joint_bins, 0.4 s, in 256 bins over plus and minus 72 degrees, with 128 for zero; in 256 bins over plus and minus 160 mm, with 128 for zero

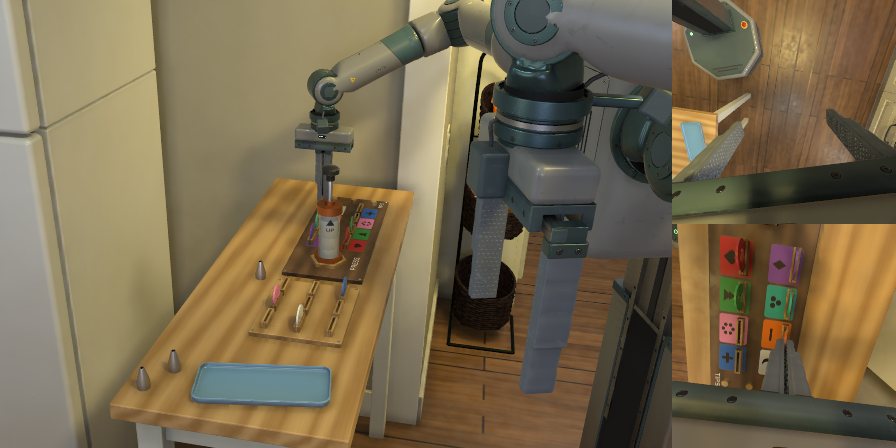R joints 85 92 -111 99 -94 64 -65, 391 -660 873, 0 0 -100, 95 -30 -1, 2. L joints 6 108 16 131 -62 94 -136, 352 433 1215, 0 0 -100, 0 100 0, 128. Torso joints 778. Base. Camera 564 932 1548, -12 -90 -42, -99 11 3

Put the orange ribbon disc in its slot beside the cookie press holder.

126 127 127 127 128 125 128 0 128 128 128 128 128 128 128 255 128 128 128 128
